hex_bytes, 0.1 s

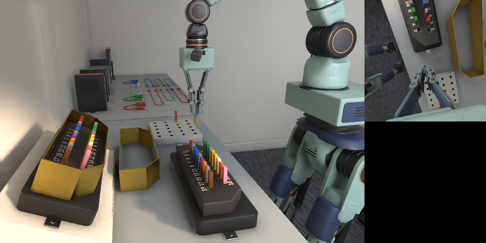R 41 239 870, 0 100 0, -98 0 -20, 7. Base. Camera 394, 0 31 95, 100 1 0

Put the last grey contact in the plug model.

92A821804800800800FFF800800800
